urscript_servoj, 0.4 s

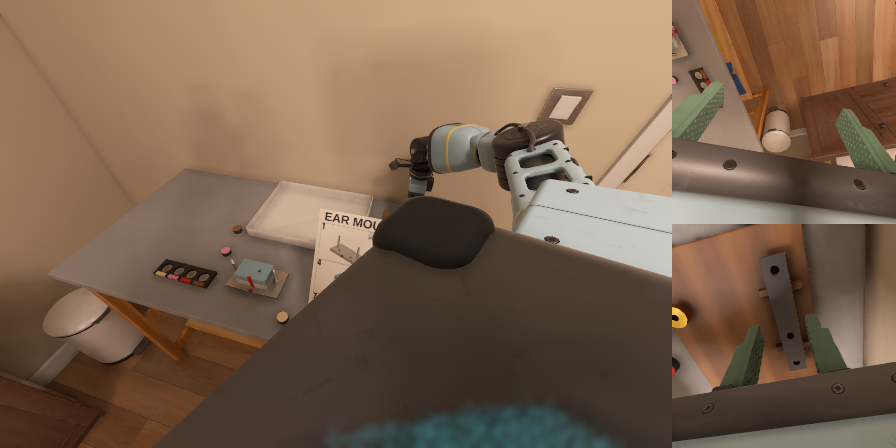R joints 89 77 -108 54 -73 64 -53, 353 -723 878, 0 0 -100, 45 -90 0, 42. L joints 121 31 -75 86 -74 115 -120, 459 175 1280, 0 0 -100, 0 100 0, 110. Torso joints 502. Base. Head -47 44. Camera 91 -60 1431, 49 -53 -69, -74 -68 0
servoj([1.5511, 1.3439, -1.8888, 0.9344, -1.2778, 1.1183, -0.9308]) # right
rq_move(158) # right
servoj([2.1080, 0.5479, -1.3135, 1.5020, -1.2877, 2.0066, -2.0862]) # left
rq_move(0) # left
set_torso([0.502])
set_base([0.000, 0.000, 0.0000])
set_head([-0.8268, 0.7644])

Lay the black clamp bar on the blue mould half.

servoj([1.4969, 1.3421, -1.8915, 0.9126, -1.2389, 1.0746, -0.9565]) # right
set_base([0.000, 0.000, -0.0001])
set_head([-0.8244, 0.7640])
